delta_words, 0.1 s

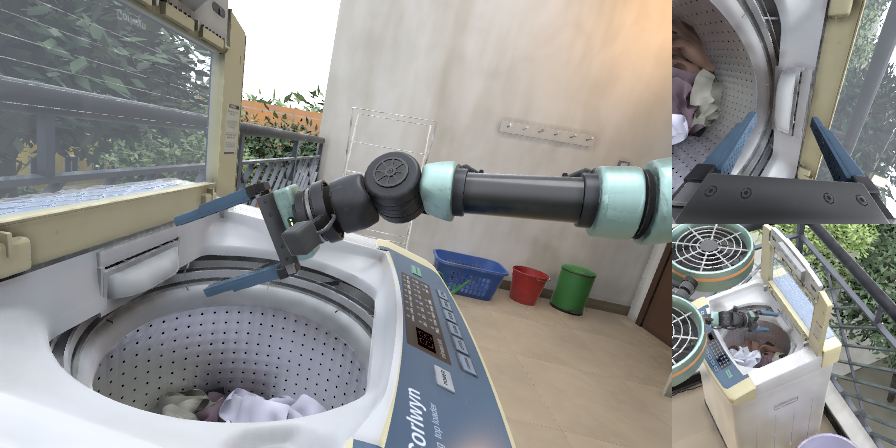R -136 159 411, -86 50 14, -49 -87 8, 80. Camera 1040, 4 22 97, 98 -17 0

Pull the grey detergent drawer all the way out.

R down 5
